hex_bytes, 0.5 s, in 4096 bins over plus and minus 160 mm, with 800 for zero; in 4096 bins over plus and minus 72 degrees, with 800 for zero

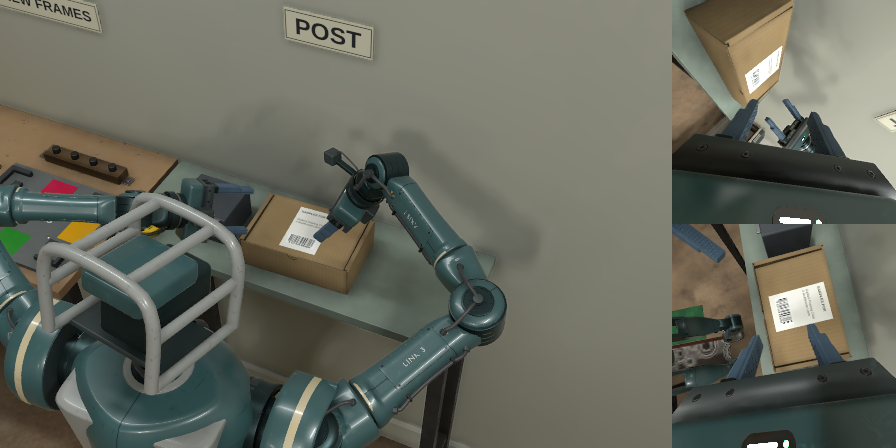R -17 1116 1125, -49 84 25, 39 -4 92, 63. L -178 1089 1130, 85 36 38, 18 -88 44, 69. Base. Camera 1266, 0 71 71, 100 0 0

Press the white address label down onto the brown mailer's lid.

7487836588008008005DE8008008008008008005E4800800800
